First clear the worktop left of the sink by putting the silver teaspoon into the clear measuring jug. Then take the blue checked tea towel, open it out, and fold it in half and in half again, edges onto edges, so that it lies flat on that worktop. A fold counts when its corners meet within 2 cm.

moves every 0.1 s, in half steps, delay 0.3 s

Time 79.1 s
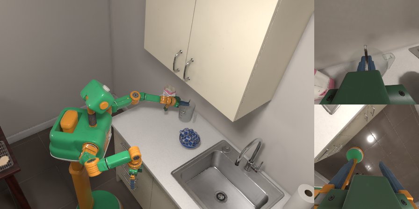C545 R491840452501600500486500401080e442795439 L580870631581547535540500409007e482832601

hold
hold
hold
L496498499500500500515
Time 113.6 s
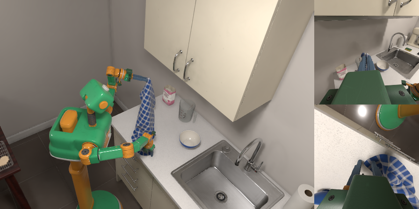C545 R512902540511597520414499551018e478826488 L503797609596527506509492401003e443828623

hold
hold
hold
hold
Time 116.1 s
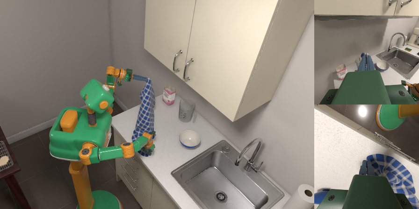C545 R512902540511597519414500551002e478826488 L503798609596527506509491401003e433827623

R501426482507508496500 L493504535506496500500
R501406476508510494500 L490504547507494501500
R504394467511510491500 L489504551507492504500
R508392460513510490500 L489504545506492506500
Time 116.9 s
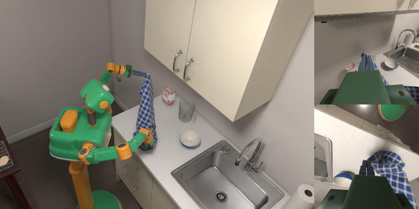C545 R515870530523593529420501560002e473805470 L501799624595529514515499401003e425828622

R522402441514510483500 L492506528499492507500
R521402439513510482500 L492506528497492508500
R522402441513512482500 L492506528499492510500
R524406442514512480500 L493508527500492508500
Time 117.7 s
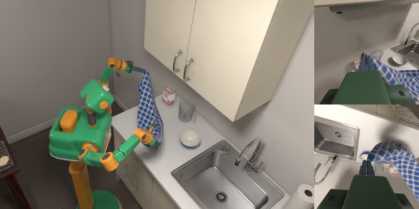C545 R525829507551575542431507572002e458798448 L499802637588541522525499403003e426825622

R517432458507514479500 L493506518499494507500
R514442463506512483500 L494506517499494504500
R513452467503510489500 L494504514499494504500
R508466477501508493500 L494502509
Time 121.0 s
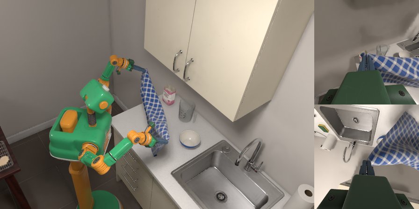C545 R531809493572558539444514582002e450797442 L497808645581552527533499405003e427822622

R489580497492494506500e496514487 L479584485486492534500
R484578496489494503500 L463578477487490533500
R480572494487492501500 L446572466486488531500e463492489
R479566493487490501500 L435568458485488530500e450484482
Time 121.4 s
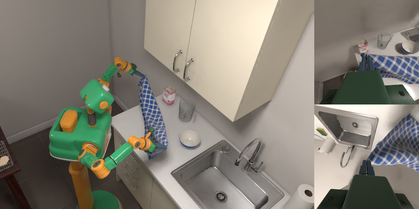C545 R531824493569562537442517580002e450801439 L496824644566571525536499407003e426823621

R479562493484488501500 L428570454485488530500e448488479
R480562497483488503500 L426574452483490531500e459496482
R486560500484488504500 L429580455482492533500e467502485
R489560503484488504500 L435586458480494534500
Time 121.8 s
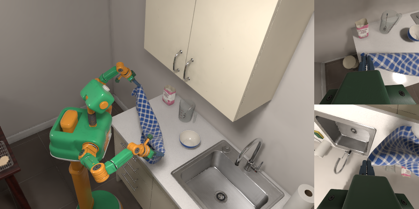C545 R527839492566566536437523574002e449804436 L485840637547585523545499411003e416821618

R490556501484488504500 L440590461482496533500
R492554503486488506500 L443592463482496530500
R493552504487490504500 L448594465483498528500
R496548504487490501500 L452596466485500524500
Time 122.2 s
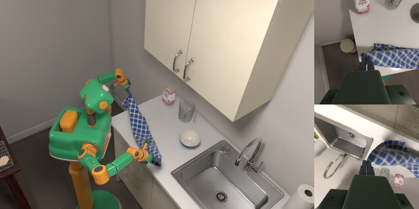C545 R525852492561572533430530565002e452806436 L471857628525596514551500414003e410822615

R499544504486488503500 L456598470486500523500e499514499
R500542506487488504500 L462596473486500523500e506514506
R500538506489488503500 L469588477489500520500e513512510
R501532504489488500500 L473576482492500517500
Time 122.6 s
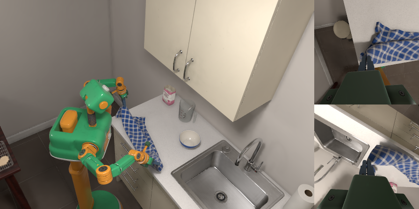C545 R524863493557576530424534556002e456809438 L461878621506600503552499414003e407825613

R501522501492490500500 L482554487493500513500
R500514500494494500500 L489534492494500509500
R499506499497496500500 L494516494
hold
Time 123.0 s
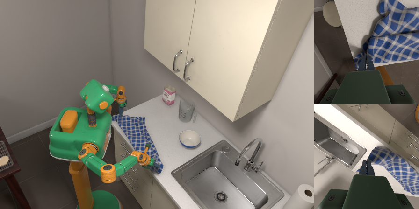C545 R525871495553580528419537546002e460810441 L455896617492600495552500415003e410827615

hold
hold
hold
L497498500500500500527
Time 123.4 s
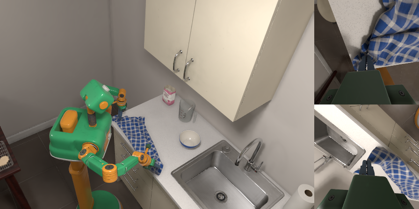C545 R526872495552581528418538543001e460810441 L454899616490599493552499415003e411827616

L497494500
L499482501503494497500
L501468501506484494500
L508452503507472490500
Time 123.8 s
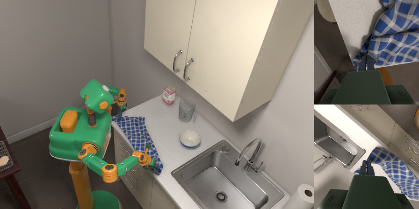C545 R526872495552581528418538543001e460810441 L454899616490599493552499415018e411827616

L517444506508460489500
L531452508507452490500e507502504
L542468508506446494500
L552482510503444497500
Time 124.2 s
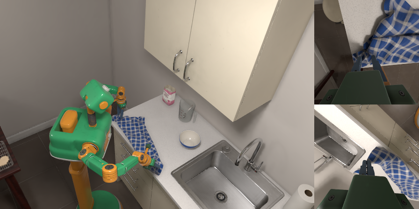C545 R525872495552581528418538543001e460810441 L455891617496600496564500423030e408825614

L557490508499442499500
L558494507499442499500
L558496507500442500500
L555498507500444500500
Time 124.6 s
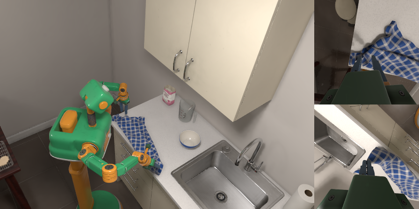C545 R526872495552581528418538543001e460810441 L465885619500600500588500453030e416825618

L555502507500444497500
L555512507500442497500
L555520507501442499500
L554526505500442500500
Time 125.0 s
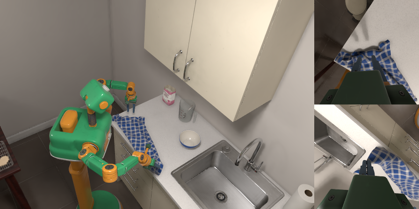C545 R526872495552581528418538543001e460810441 L477885621499600499600501494030e428825622

L554528505501444499500
L551530505501446499500
L548528506500450497500
L535520504500460497500
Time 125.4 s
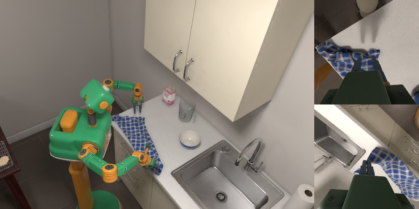C545 R526872495552581528418538543001e460810441 L489889623499600499594501535030e440827623

L523512503501474499500
L510506501501488499500
hold
hold
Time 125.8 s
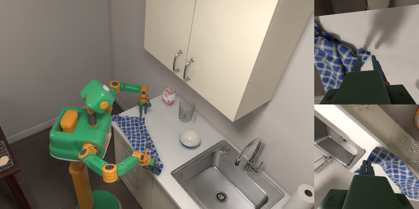C545 R526872495552581528418538543001e460810441 L499895624499600499577501564030e449829622

hold
L493498499501510499500
L490498499501524499500
L484500499500538500500
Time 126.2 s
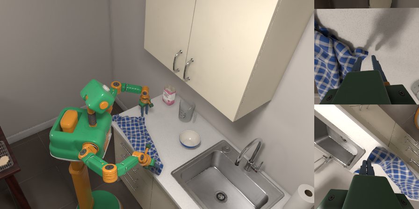C545 R526872495552581528418538543001e460810441 L500895624500600499575500566030e449829622

L480500500500546500500
L477500500500552500500
L477498500501554499500
L479498501501552499500
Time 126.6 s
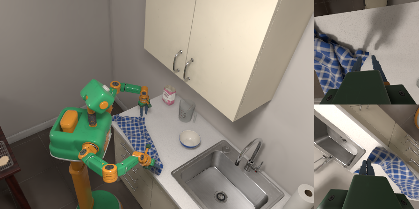C545 R526872495552581528418538543001e460810441 L498895624500600500587500550030e446828622

L479500501501552501500
L477500500501552501500e486504503
L477500500500552500500
L479498501500554500500
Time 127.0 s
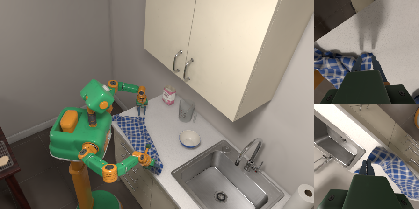C545 R526872495552581528418538543001e460810441 L493895625501600500599499513030e442827623

L479500501501552499500
L483500500501542499500
L487500499501530501500
L492498500501516501500
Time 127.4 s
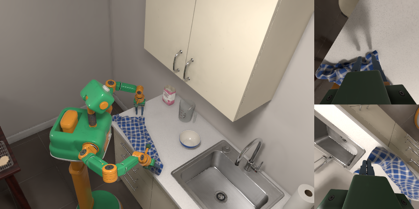C545 R526872495552581528418538543001e460810441 L489895625500600499597499474030e438827623

L496498499
hold
hold
L504500493500510500470
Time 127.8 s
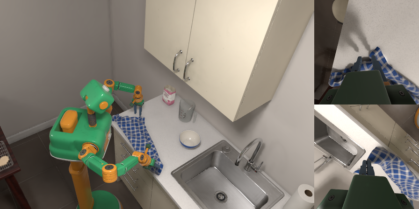C545 R526872495552581528418538543001e460810441 L487895626500600500590500457030e437826623

L510502487500522500500
L517504480500536500500
L524504476501546499500
L527502473501550499500
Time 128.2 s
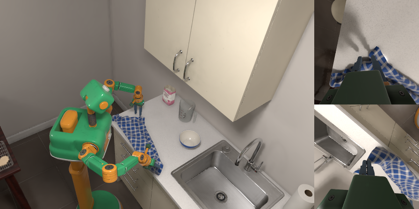C545 R525872495552581528418538543001e460810441 L488895625500600500587500450007e438827623

L524504473500552500500
L521508476500552500500
L518514479500550497500
L511524486500546497500
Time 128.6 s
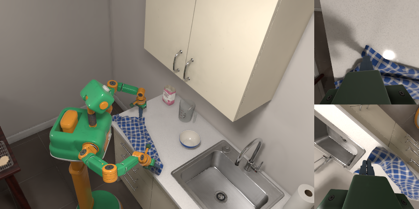C545 R526872495552581528418538543001e460810441 L494896619500600500563500423000e444828623

L504530493501542499500
L500526497500528500500
L499518499500512500500
L499512499
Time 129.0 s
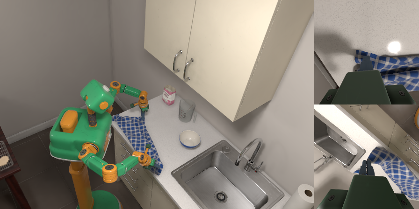C545 R526872495552581528418538543001e460810441 L497901617500600500534500406000e448830622

hold
L497506500
L497506500500500500500
hold
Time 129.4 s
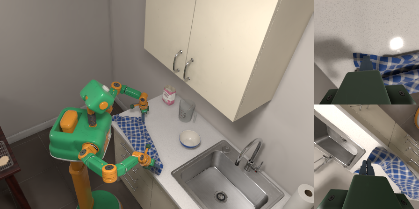C545 R525872494552581528418538543001e460810441 L497904617500600500528500404000e449830622

hold
L503506494
L507506487
L513504482
L518504476
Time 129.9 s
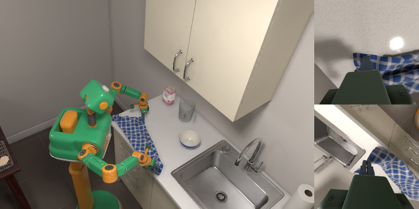C545 R525872494552581528418538543001e460810441 L497904617500600500528500404000e449830622

L521502476499502499500
L518498476499504499500
L511484483499518499500
L506472491500534500500
